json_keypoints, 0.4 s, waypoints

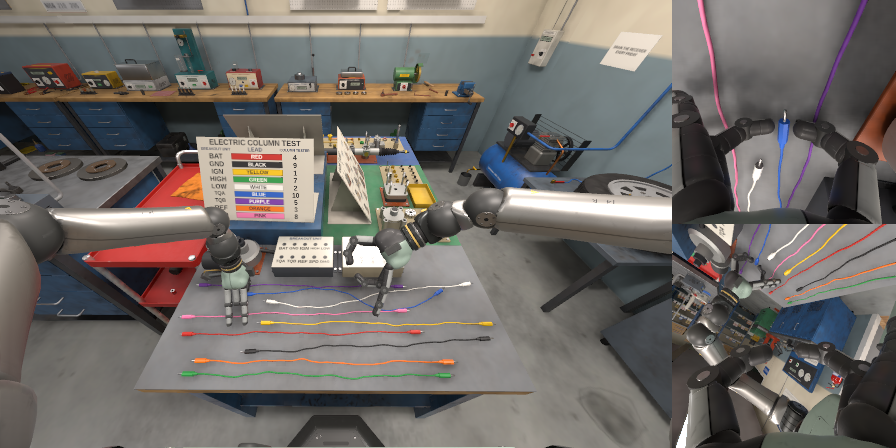R 440 -36 240, -17 82 -55, -71 -49 -51, 22, tips 0 -21 129, 23 102 129, 0 19 131, -23 102 129. L 505 298 2, -10 -2 -99, 99 7 -10, 18, tips 0 18 129, 23 -98 133, 0 -17 130, -23 -98 133. Base. Head 0 44. Camera 138 0 688, 72 0 -70, 0 -100 0
{"right": {"points": [460.6, -134.2, 306.6, 454.9, -25.9, 251.0, 425.1, -46.7, 229.6], "thumb": [0.0, -20.7, 129.2], "index": [23.0, 102.3, 128.8], "middle": [0.0, 19.1, 130.6], "ring": [-23.0, 102.3, 128.8]}, "left": {"points": [517.2, 299.8, 121.8, 523.9, 299.0, 0.5, 486.3, 296.5, 4.4], "thumb": [0.0, 18.5, 128.9], "index": [23.0, -97.9, 133.3], "middle": [0.0, -17.1, 130.5], "ring": [-23.0, -97.9, 133.3]}, "base": [0.0, 0.0, 0.000], "head": [-0.001, 0.768]}

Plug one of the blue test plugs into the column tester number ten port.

{"right": {"points": [461.1, -134.2, 305.7, 455.3, -26.0, 250.0, 425.5, -46.7, 228.7], "thumb": [0.0, -20.5, 129.1], "index": [23.0, 102.4, 128.8], "middle": [0.0, 19.7, 130.6], "ring": [-23.0, 102.4, 128.8]}, "left": {"points": [516.6, 299.4, 115.9, 523.6, 298.9, -5.4, 486.6, 296.7, -1.8], "thumb": [0.0, 18.7, 129.2], "index": [23.0, -101.8, 129.4], "middle": [0.0, -17.4, 130.9], "ring": [-23.0, -101.8, 129.4]}, "base": [-0.2, 0.2, 0.000], "head": [-0.003, 0.769]}
